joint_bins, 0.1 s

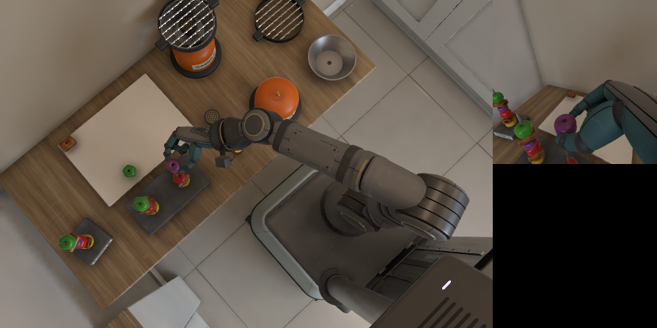R joints -11 -15 8 129 71 33 -23, 389 257 206, -11 76 -64, 99 15 0, 16, tips 12 18 105, 13 54 105, 5 37 55. Torso joints 529. Base. Camera 182 243 1084, 12 -11 -99, -66 -75 0

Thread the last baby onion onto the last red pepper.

127 129 128 128 130 127 126 1 128 128 128 128 128 128 128 128 128 128 128 128 128
